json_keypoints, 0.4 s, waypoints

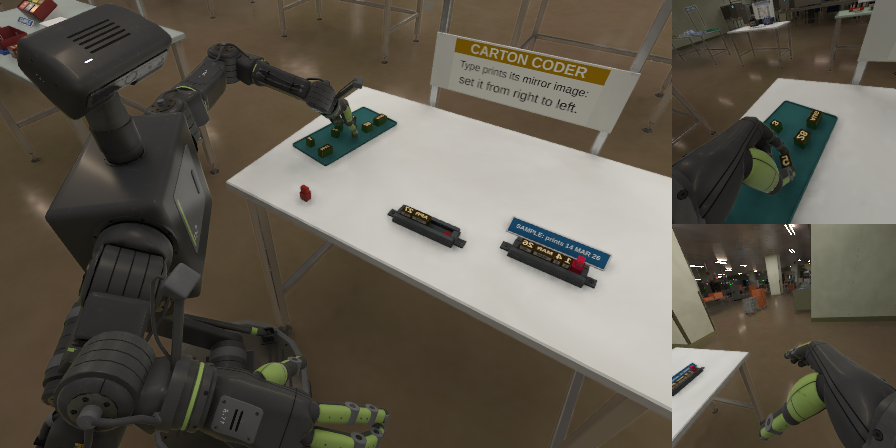R 319 -425 265, 63 37 -68, 65 -73 20, 96, tips 15 -12 123, 21 106 124, 4 106 125, -13 107 122, -28 104 102. L 490 462 41, 46 -1 -89, -4 -100 0, 7, tips 15 -31 124, 16 -63 125, 7 -43 65, -9 -41 57, -21 -39 53. Base. Camera 309 -611 705, 7 71 -70, 99 -13 -3
{"right": {"points": [242.9, -469.3, 346.3, 281.2, -382.0, 253.1, 356.5, -467.2, 276.5], "thumb": [14.9, -12.0, 123.1], "index": [21.1, 105.6, 124.2], "middle": [3.9, 106.3, 125.3], "ring": [-12.5, 106.7, 121.6], "little": [-28.2, 104.3, 102.2]}, "left": {"points": [434.3, 463.6, 147.2, 489.4, 448.7, 40.8, 490.4, 475.5, 40.9], "thumb": [14.6, -31.4, 123.8], "index": [15.8, -63.0, 125.3], "middle": [6.6, -43.3, 65.3], "ring": [-9.5, -40.5, 57.5], "little": [-21.1, -39.3, 52.7]}, "base": [0.0, 0.0, 0.000]}

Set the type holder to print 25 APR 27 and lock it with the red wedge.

{"right": {"points": [242.7, -469.6, 346.2, 281.0, -382.3, 253.1, 356.2, -467.4, 276.4]}, "left": {"points": [446.9, 421.1, 175.6, 501.6, 406.4, 69.3, 503.4, 426.4, 69.4], "thumb": [20.1, -71.3, 103.0], "index": [23.2, -23.6, 103.2], "middle": [6.6, -44.9, 62.8], "ring": [-10.1, -41.2, 56.7], "little": [-21.2, -40.7, 51.1]}, "base": [-0.1, 0.1, 0.000]}
